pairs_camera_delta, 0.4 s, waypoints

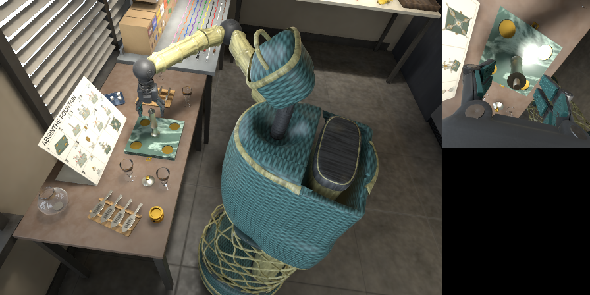R -323 -167 1265, -7 61 79, 99 -3 12, 85. Base. Camera 1869, 7 -62 -78

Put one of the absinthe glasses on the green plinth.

position x=-22 y=+45 z=-59 rotation rx=-0.8 ry=+5.2 rz=+7.1 | base forward=+0 left=+0 turn_left=+0.0
